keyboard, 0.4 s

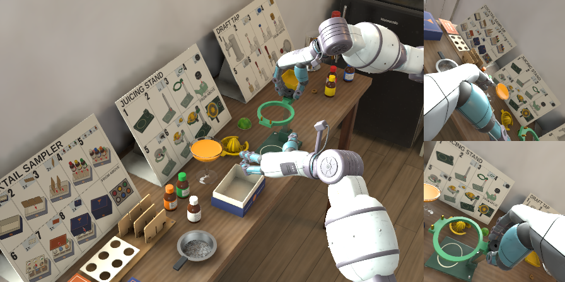R 243 948 1427, 0 100 1, -79 0 62, 27, tips 22 33 153, 34 79 154, 9 82 155. L 152 923 1116, -12 35 93, 92 -31 23, 119, tips 21 13 152, 30 -130 154, 6 -130 154. Base. Camera 1163, 0 63 78, 100 0 0

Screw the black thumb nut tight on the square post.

R> k1 q40 z15 thumb 0 -9 0 index 0 11 0 middle 0 7 0
